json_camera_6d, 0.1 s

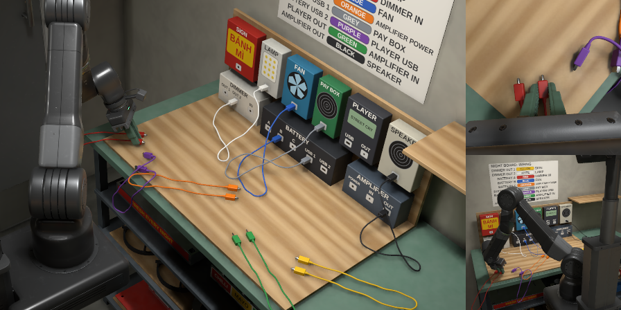R -290 -49 2140, 34 76 56, -11 62 -78, 15. Base. Camera 1357, 7 -78 -63
{"arm": {"position": [-0.290, -0.049, 2.140], "rotation": [0.935, -0.204, -0.289, -0.107, 0.617, -0.780], "gripper": 0.015}, "base": [0.000, 0.000, 0.000]}

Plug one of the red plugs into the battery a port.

{"arm": {"position": [-0.279, -0.068, 2.121], "rotation": [0.938, -0.219, -0.270, -0.080, 0.619, -0.781], "gripper": 0.000}, "base": [0.000, 0.000, 0.000]}
